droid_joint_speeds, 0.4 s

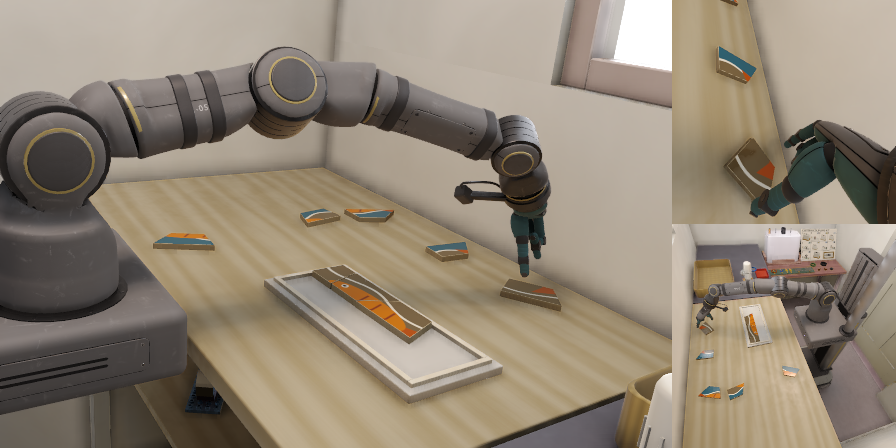R joints 0 71 -33 40 -118 -45 107, 716 -83 60, 12 -20 -97, 86 52 0, 51, tips 13 -4 105, 12 83 105, 5 36 62. Torso joints 520. Base. Camera -75 -749 431, 52 79 -33, 85 -52 8

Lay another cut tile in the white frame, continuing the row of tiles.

[0.02, 0.10, 0.00, -0.08, 0.02, 0.05, -0.03, 0.36, 0.000, 0.000, 0.000, 0.000, 0.000, 0.000, 0.000, 0.000, 0.000, 0.000, 0.000, 0.000, 0.000]
